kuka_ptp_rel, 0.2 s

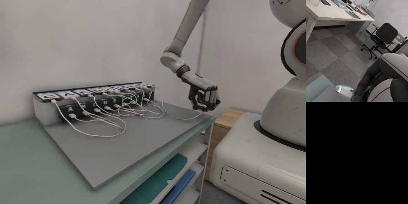R joints 19 29 115 -51 94 133, 348 -213 42, -16 -2 -99, -96 -21 16, 0, tips 25 60 154, 26 78 156, 9 63 94, -14 59 84, -31 58 76. Torso joints 507. Base. Camera 123 427 254, 62 -74 -27, -76 -65 5

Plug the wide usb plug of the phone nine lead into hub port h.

PTP_REL {A1 -0.42, A2 -0.69, A3 0.59, A4 -0.41, A5 0.02, A6 -0.39}
SET_thumb({thumb_x 0.0, thumb_y 1.1, thumb_z -0.5})
SET_index({index_x -0.1, index_y -1.2, index_z -0.5})
SET_middle({middle_x 0.0, middle_y 0.5, middle_z -1.4})
SET_ring({ring_x 0.2, ring_y 0.5, ring_z -1.8})
SET_little({little_x -0.3, little_y 0.6, little_z -1.2})
